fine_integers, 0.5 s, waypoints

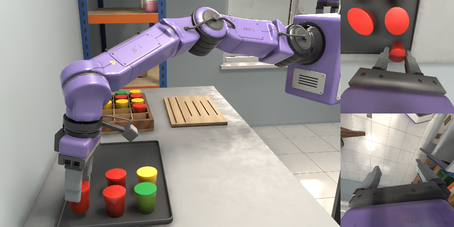R 383 -397 302, 0 0 -100, 0 100 0, 94. L 34 880 71, 10 14 -98, -80 61 0, 44. Base. Camera -525 1014 425, 79 -50 -35, -53 -85 -1
38259,-39708,30172,-15,31409,-15,9400,3407,87976,7134,-13246,26722,1181,4369,0,0,0

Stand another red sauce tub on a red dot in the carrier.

38226,-39851,30129,-22,31411,4,9400,10705,84549,15134,-12071,27220,1106,4172,17,-2,3
